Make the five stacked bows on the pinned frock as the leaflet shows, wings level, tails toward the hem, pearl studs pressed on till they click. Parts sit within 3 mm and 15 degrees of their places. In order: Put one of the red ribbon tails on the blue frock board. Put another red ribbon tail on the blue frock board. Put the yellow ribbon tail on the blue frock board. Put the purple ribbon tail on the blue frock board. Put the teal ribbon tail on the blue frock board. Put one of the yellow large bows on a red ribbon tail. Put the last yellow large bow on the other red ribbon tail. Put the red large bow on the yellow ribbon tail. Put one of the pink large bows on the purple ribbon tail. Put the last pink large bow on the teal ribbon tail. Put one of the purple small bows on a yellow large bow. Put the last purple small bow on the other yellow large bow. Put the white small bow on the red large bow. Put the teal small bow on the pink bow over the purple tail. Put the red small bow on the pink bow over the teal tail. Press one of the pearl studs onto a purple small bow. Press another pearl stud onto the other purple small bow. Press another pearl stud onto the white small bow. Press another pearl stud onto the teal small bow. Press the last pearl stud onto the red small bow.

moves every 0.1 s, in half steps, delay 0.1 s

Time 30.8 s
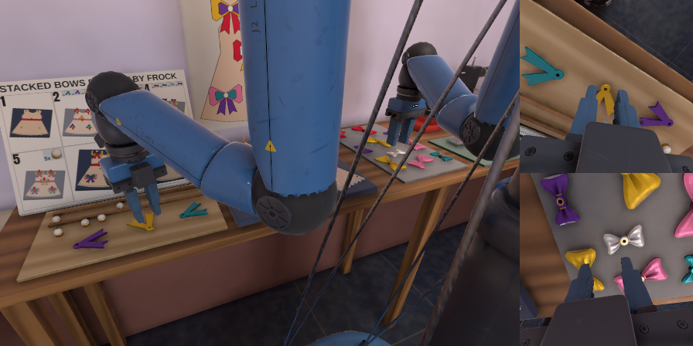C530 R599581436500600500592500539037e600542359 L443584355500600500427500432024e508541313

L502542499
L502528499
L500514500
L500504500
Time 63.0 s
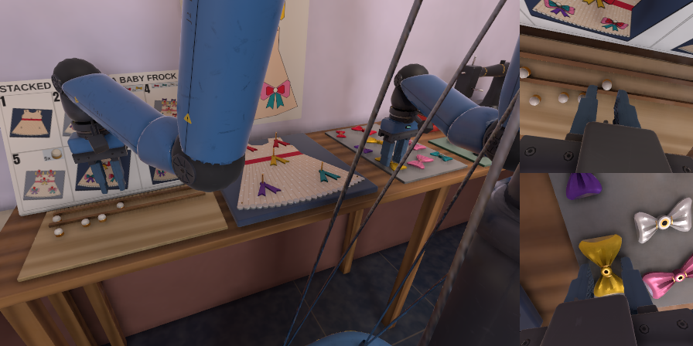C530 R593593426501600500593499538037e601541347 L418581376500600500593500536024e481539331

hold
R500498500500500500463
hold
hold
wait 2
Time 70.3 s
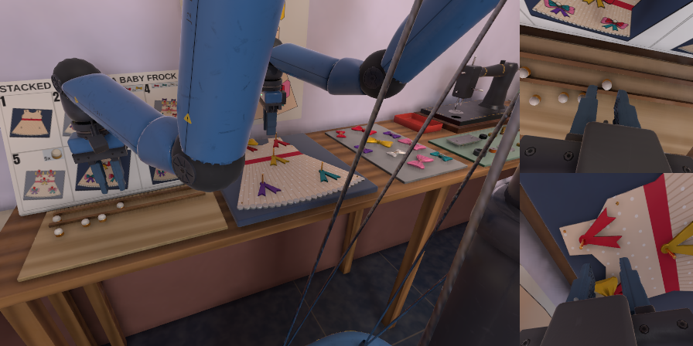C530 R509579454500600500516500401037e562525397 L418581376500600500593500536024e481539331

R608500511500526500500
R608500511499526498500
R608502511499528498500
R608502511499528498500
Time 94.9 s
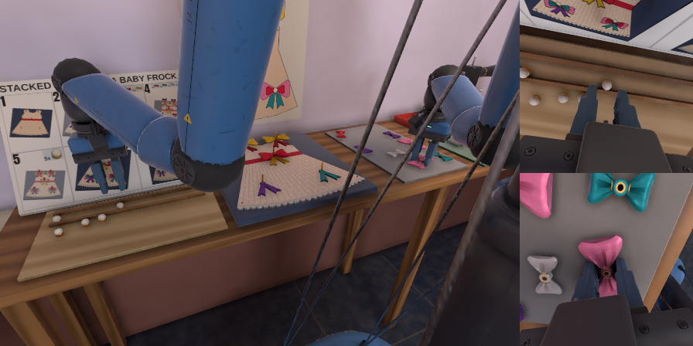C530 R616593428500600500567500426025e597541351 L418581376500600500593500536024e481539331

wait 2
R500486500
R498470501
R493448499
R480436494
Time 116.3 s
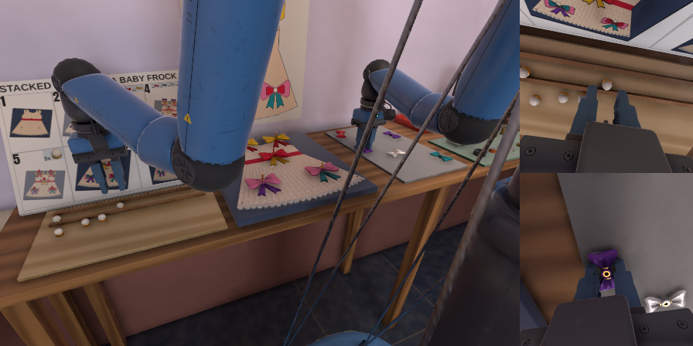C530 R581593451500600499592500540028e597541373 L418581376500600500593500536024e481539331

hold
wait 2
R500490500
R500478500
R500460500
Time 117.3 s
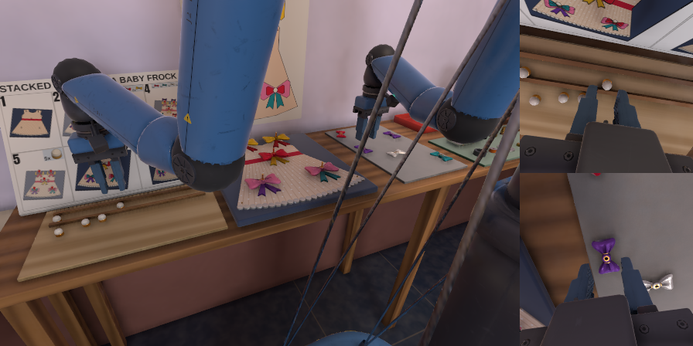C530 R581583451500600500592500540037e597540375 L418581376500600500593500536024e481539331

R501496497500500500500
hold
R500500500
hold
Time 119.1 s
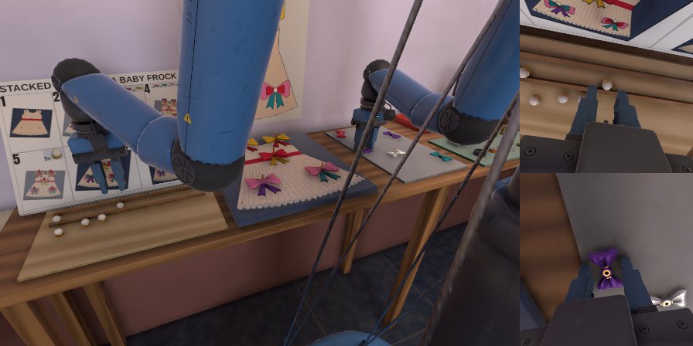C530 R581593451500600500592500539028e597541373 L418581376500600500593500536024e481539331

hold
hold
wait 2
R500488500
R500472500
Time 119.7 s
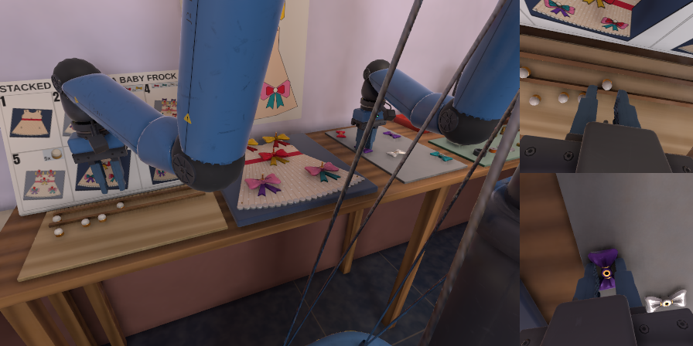C530 R581593451500600500592500539023e597541373 L418581376500600500593500536024e481539331

R496452500
R487440499500502500500
R460452498500520500500
R432474500500538500500
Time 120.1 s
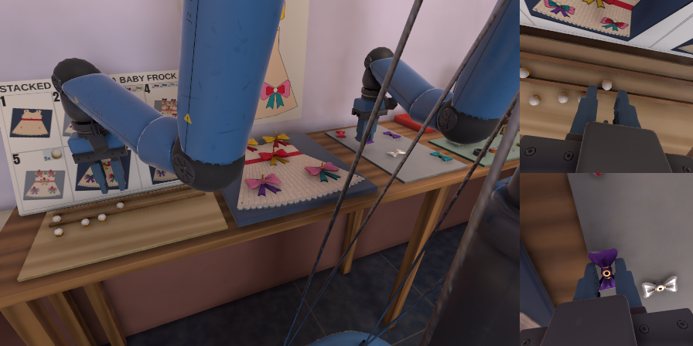C530 R580584451500600500592500538023e597540374 L418581376500600500593500536024e481539331

R413490501500546500500
R404496501498550501500
R402498500499552503500
R402498500501554502500
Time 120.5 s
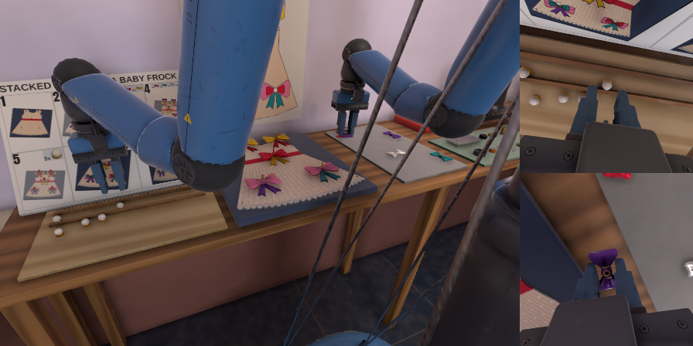C530 R559580451501600500600499501023e590539381 L417581376500600500593500536024e481539331

R399498499501554502500
R399498499501552502500
R400498501501556502500
R402498500501558502500
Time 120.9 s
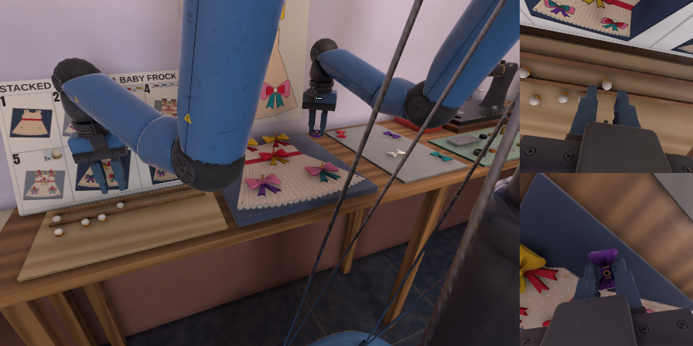C530 R540580451501600500594500465023e583536386 L418581376500600500593500536024e481539331

R402498500500554500500
R402498500500548500500
R402498500501548502500
R402498502501550502500
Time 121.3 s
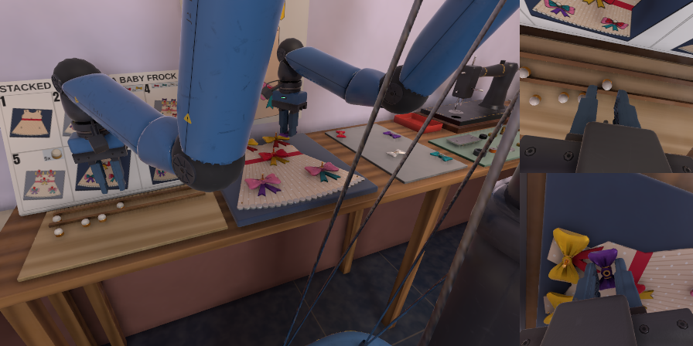C530 R517580451501600500572499430023e570530393 L418581376500600500593500536024e481539331

R413498501501546502500
R426498500501540502500
R447498499501528502500
R470498500501516502500
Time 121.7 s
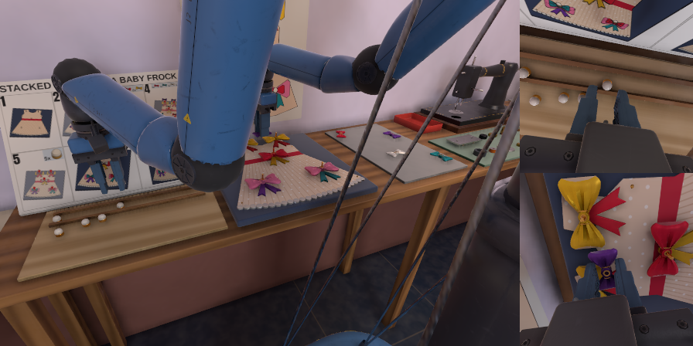C530 R496579451501600500541499409023e555520399 L417581376500600500593500536024e481539331

R487498501501508502500
hold
hold
R502500499
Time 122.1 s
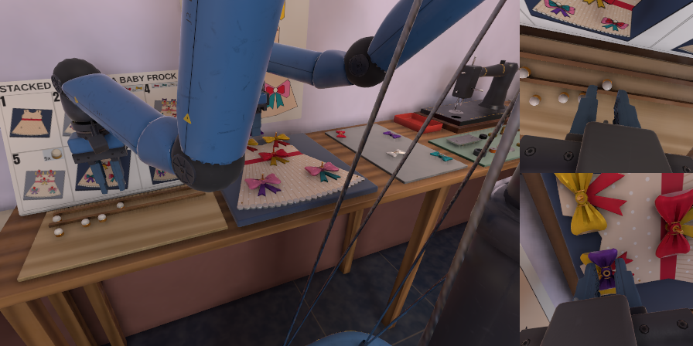C530 R493579451500600500536500407023e554519399 L418581376500600500593500536024e481539331

R498500501
R487502501
R472504501
R463506501
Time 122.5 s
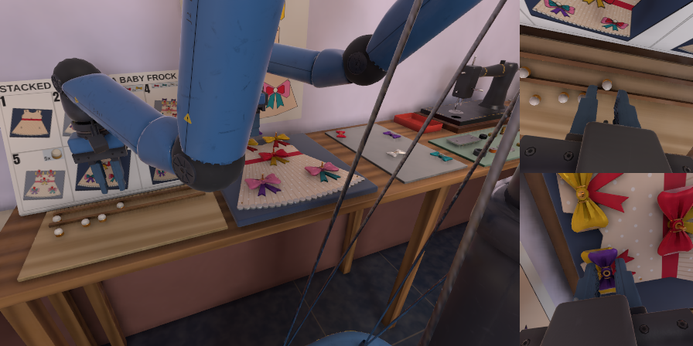C530 R491580452500600500536500407023e552517400 L418581376500600500593500536024e481539331

R461508502
R476508500
R493508499
R502508499
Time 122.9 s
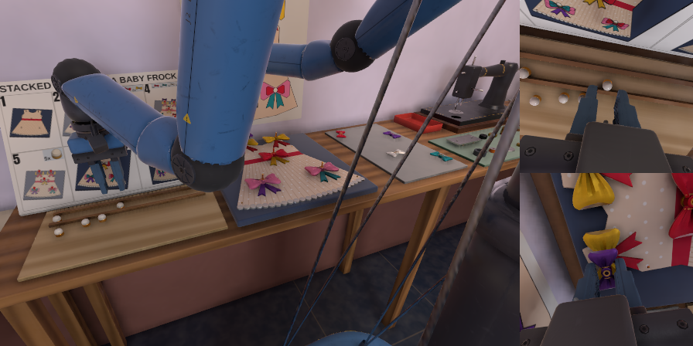C530 R485582452500600500536500407023e547512402 L417581376500600500593500536024e481539331

R503508501
R500510500
R500514500
R500514500
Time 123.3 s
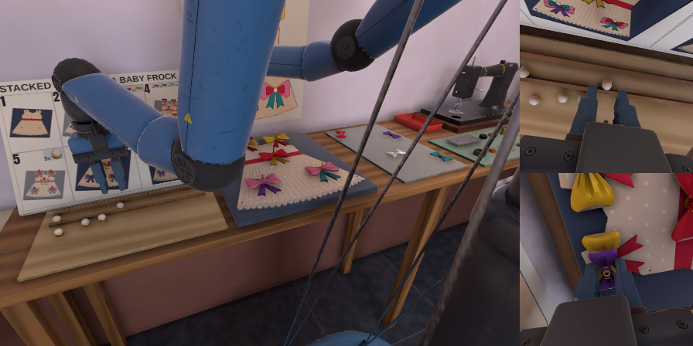C530 R485584452500600500536500407023e547512402 L418581376500600500593500536024e481539331

R500510500
hold
R500500500
hold
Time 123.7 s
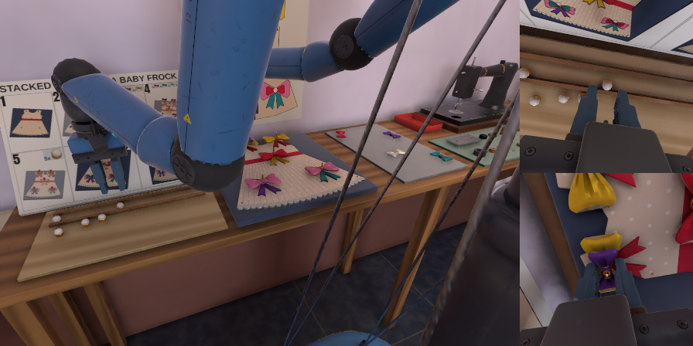C530 R485586452500600500536500407023e546511403 L418581376500600500593500536024e481539331

hold
R500500500500500500514
R500500500500500500511
hold
hold
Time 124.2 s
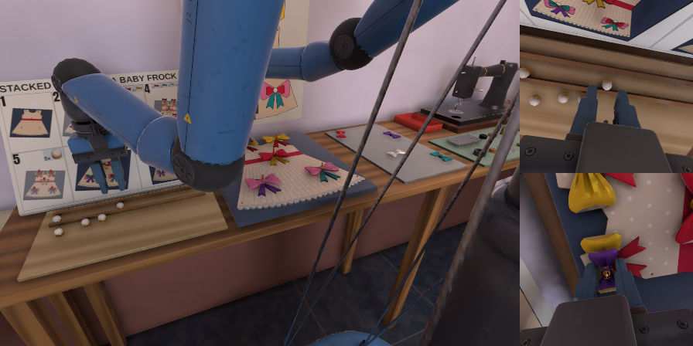C530 R485586452500600500536500407030e546511403 L418581376500600500593500536024e481539331

hold
hold
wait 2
R500486500
R504474500500502500500
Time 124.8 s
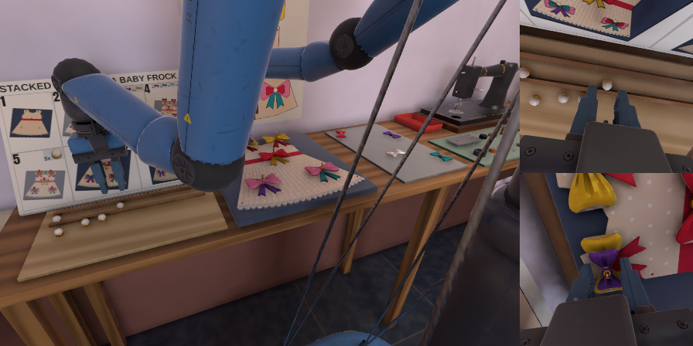C530 R485586452500600500536500407034e546511403 L418581376500600500593500536024e481539331

R526470504500508500500
R552472510500516500500
R578484518500526500500
R595496521497532499500
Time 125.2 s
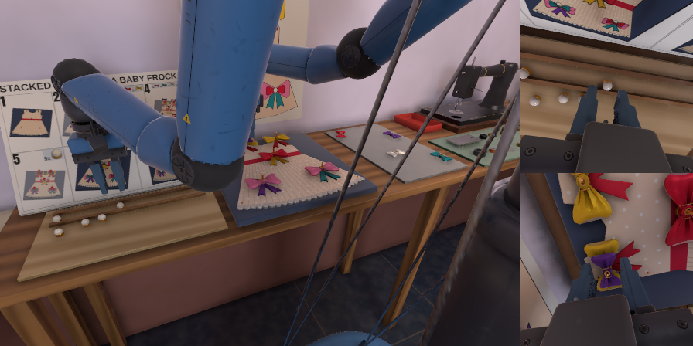C530 R493579453500600501528501404034e555519400 L417581376500600500593500536024e481539331

R604500522497534499500
R604500522500534500504
R602502522502532499500
R601502521499532498500
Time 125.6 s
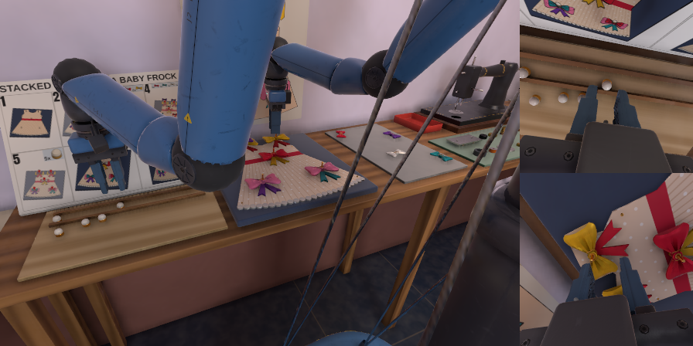C530 R513579458499600500505500400034e566526398 L418581376500600500593500536024e481539331

R599500521499534498500
R600500523499534498504
R602500522499532498504
R601500521500532500500
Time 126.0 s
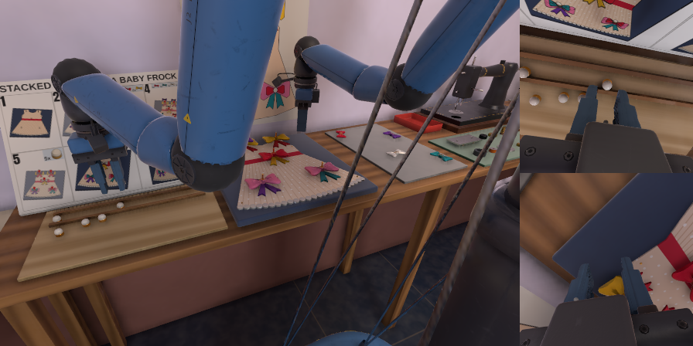C530 R538579463500600500477500403038e580532395 L418581376500600500593500536024e481539331

R599500521500532500500
R599500521501532497500
R599500521501534497500
R599502521500536500503
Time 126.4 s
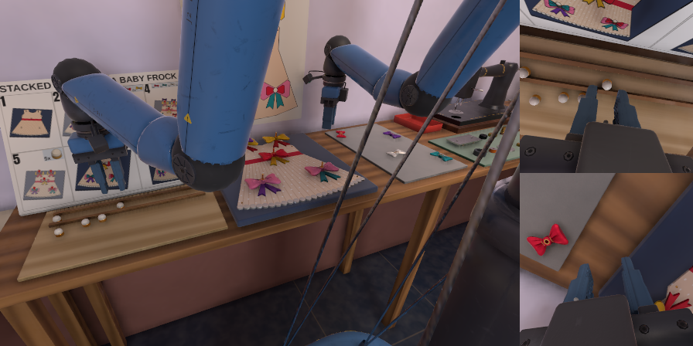C530 R557579468500600500456500410038e586534394 L418581376500600500593500536024e481539331

R599502521500534500500
R600502523499530498495
R600502523499530498500
R599504521502532499500
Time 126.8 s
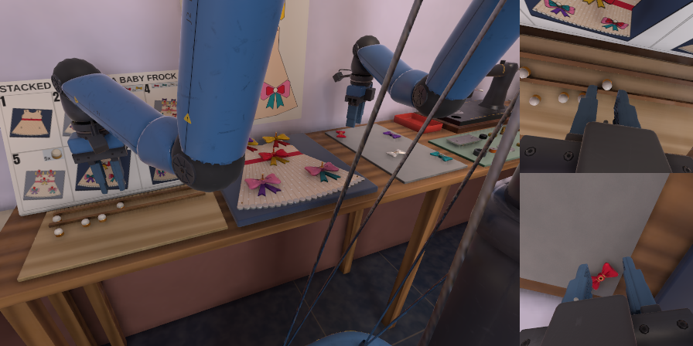C530 R580580472500600500434499424041e594534395 L418581376500600500593500536024e481539331

R599504521502534499505
R597502522499532498500
R591502518499530498500
R580504517502526499500
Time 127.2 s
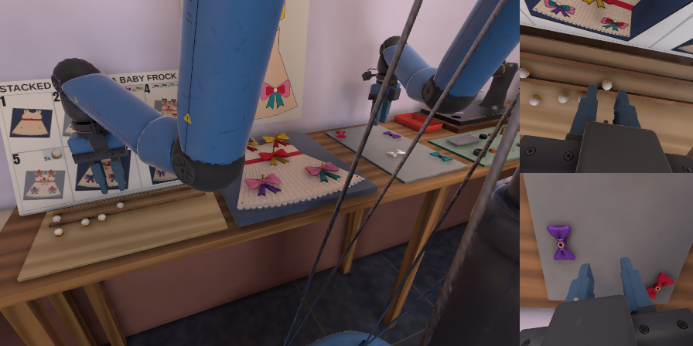C530 R602581477500600500418499443036e601533399 L418581376500600500593500536024e481539331

R558502512502518499500
R534500507499510498500
R515498504499506498500
hold
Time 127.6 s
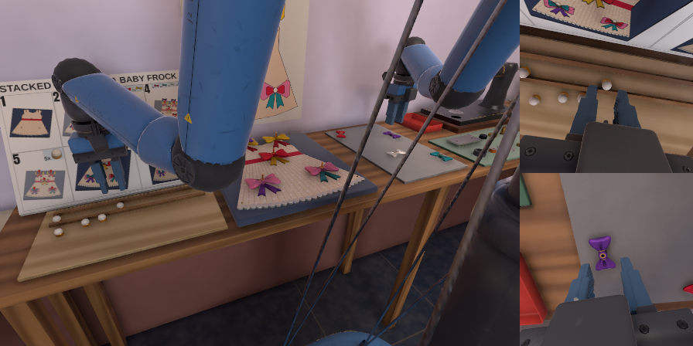C530 R616581480500600500410500456036e605532402 L418581376500600500593500536024e481539331

hold
R500512500
R500526500
R500540500
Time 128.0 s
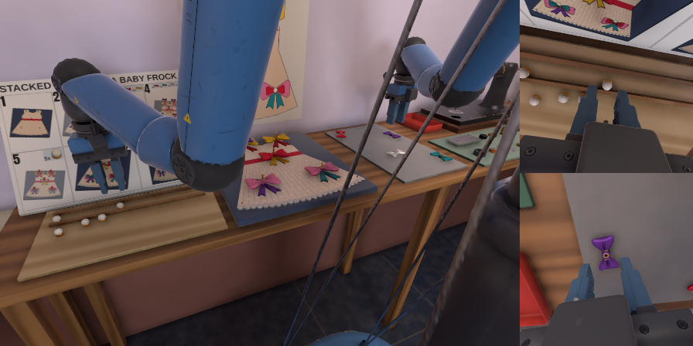C530 R616582480500600500410500457036e605531402 L417581376500600500593500536024e481539331

R498546501
R498540501
R500528500
R502514499
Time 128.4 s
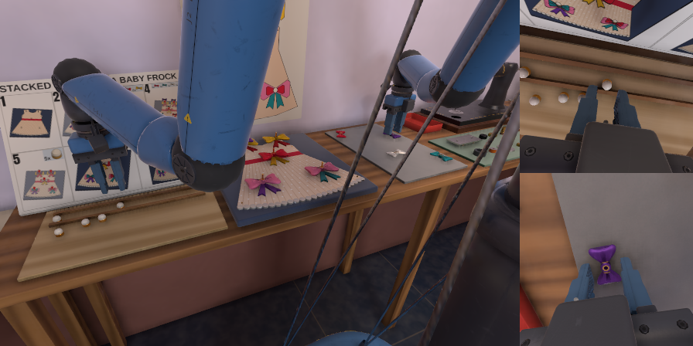C530 R616591481500600499410500457036e605531402 L418581376500600500593500536024e481539331

hold
hold
R500500500500500500464
hold
hold
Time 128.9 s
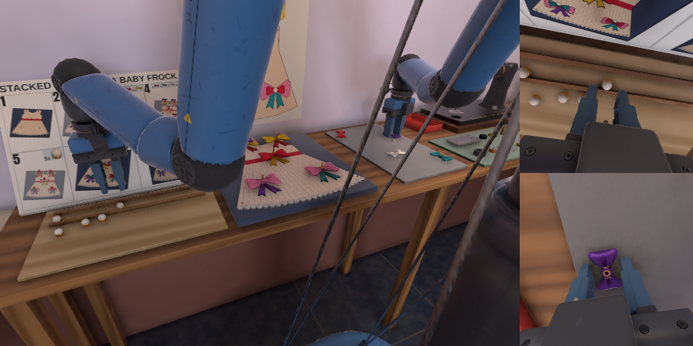C530 R616593481500600500410500457036e605531402 L418581376500600500593500536024e481539331

hold
hold
hold
hold
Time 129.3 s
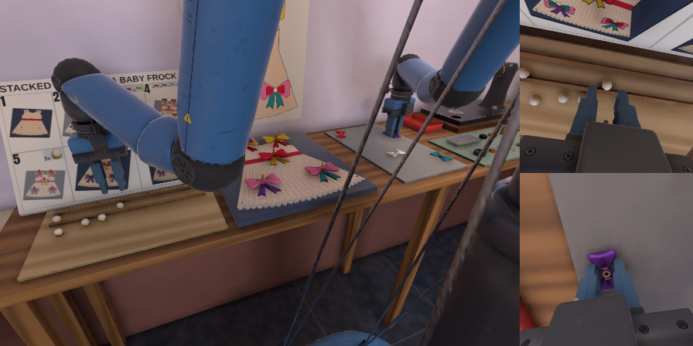C530 R616593481500600500410500457020e605531402 L418581376500600500593500536024e481539331

hold
R499500498500500500516
hold
hold
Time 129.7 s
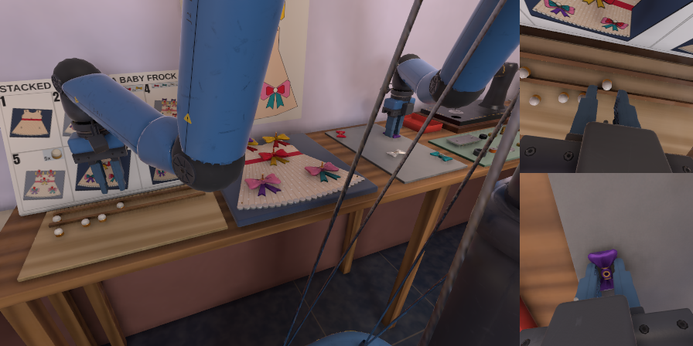C530 R616593481500600500410500457020e605532402 L418581376500600500593500536024e481539331

R500498500
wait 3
R500500500
hold
hold
R500488500
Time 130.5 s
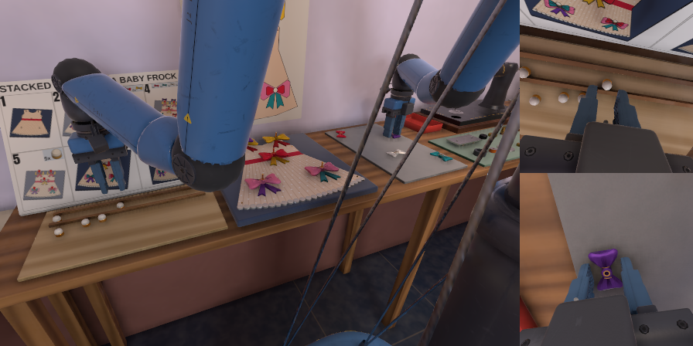C530 R616593481500600500410500457036e605532402 L418581376500600500593500536024e481539331

R500476500
R500460500
R500450500
R500456500
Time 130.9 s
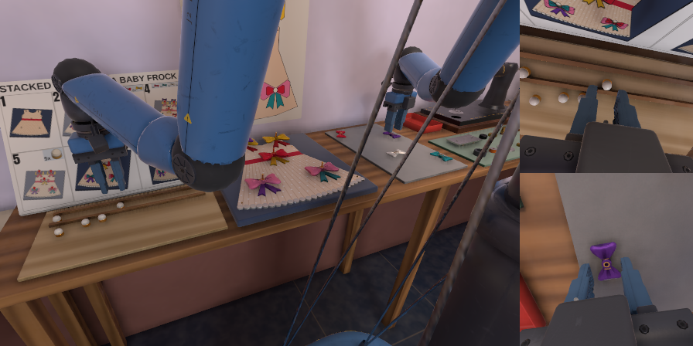C530 R616587481500600500410500457036e605532402 L418581376500600500593500536024e481539331

R500470500
R500486500
hold
hold
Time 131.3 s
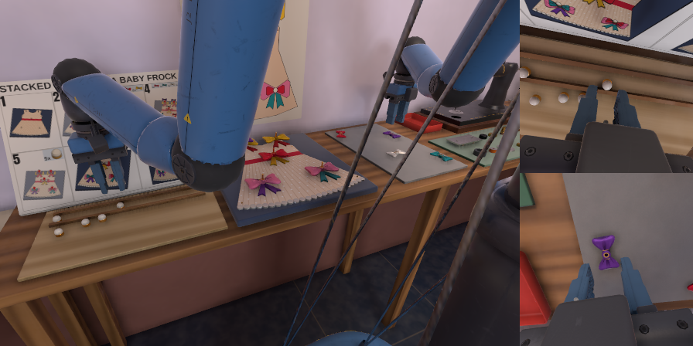C530 R616581481500600500410500457036e605531402 L418581376500600500593500536024e481539331

R500512500
R500526500
R499538498500502500500
R500544500
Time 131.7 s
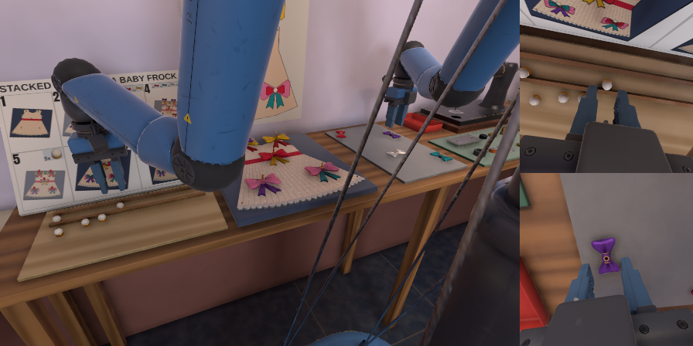C530 R616585481500600500410500457036e605531402 L418581376500600500593500536024e481539331

R500540500
R502530499
R501516497
hold
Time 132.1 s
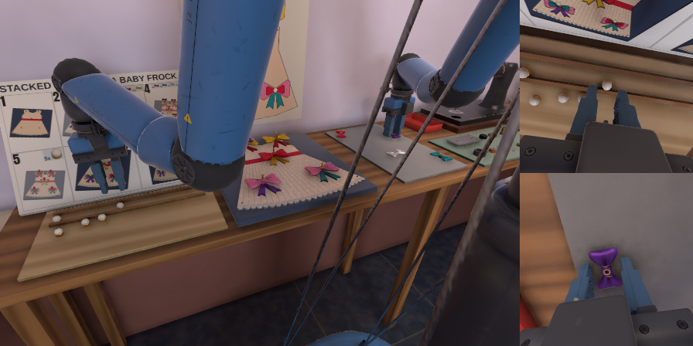C530 R616593481500600500409500458036e605531402 L418581376500600500593500536024e481539331

hold
R500498500500500500464
hold
hold
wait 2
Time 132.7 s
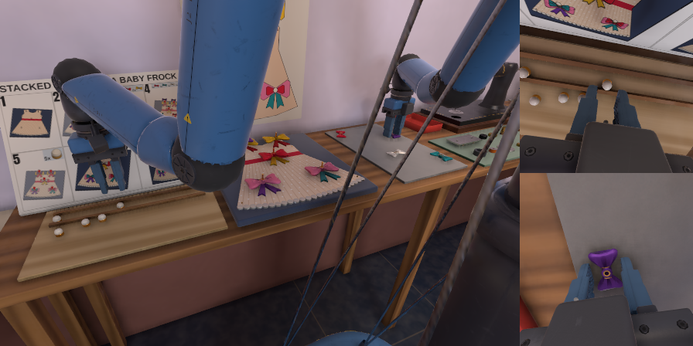C530 R616593481500600500409500458031e605532402 L418581376500600500593500536024e481539331

hold
hold
hold
R500486500
R498470501
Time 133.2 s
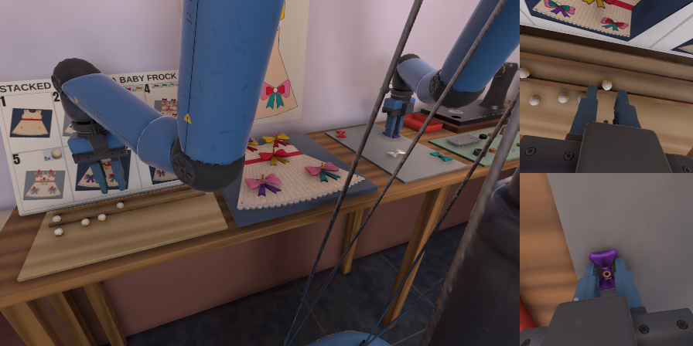C530 R616593481500600500409500458023e605532402 L418581376500600500593500536024e481539331

R490448498
R478436495500496500500
R449452490500478500500
R419478486500458500500
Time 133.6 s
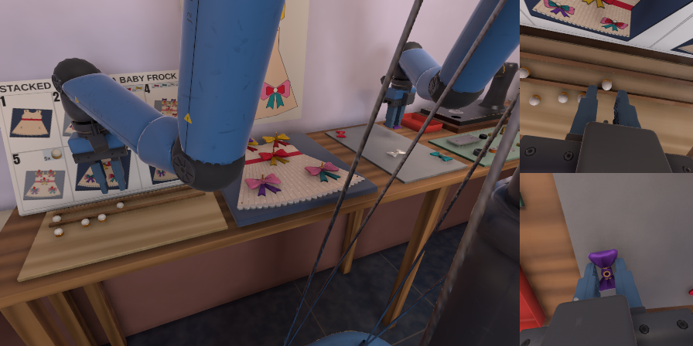C530 R613583480500600500410500457023e604532401 L418581376500600500593500536024e481539331

R402494482500452500500
R395498481498452501500
R393498482498452501500
R395498481501452502500
